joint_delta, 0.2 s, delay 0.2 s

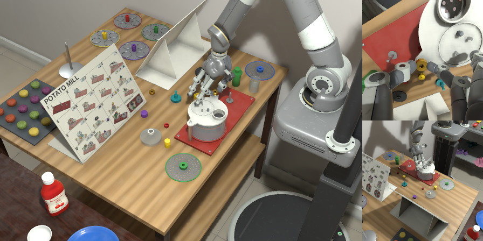R joints -2 28 -7 127 5 28 -84, 480 -24 145, 2 3 -100, 48 88 4, 19, tips 0 -24 175, 30 99 175, 0 18 178, -30 99 175. Torso joints 893. Camera -149 1188 1373, 38 -58 -72, -84 -55 0

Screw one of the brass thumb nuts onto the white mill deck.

R502503502500503496500487t500505502i500508496m500502500r500508496
